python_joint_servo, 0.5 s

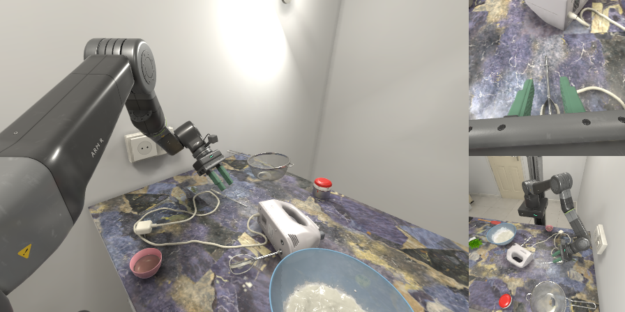R joints -47 76 51 -38 83 -42, 609 315 64, 19 -70 -69, -97 -25 0, 36. Torso joints 476. Camera 192 -178 457, 62 67 -40, 74 -68 1
arm.servo_j([-0.821, 1.334, 0.883, -0.661, 1.457, -0.740])
arm.gripper.move(0.036)
torso.move(0.476)

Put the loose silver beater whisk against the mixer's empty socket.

arm.servo_j([-0.827, 1.342, 0.879, -0.670, 1.457, -0.746])
arm.gripper.move(0.028)
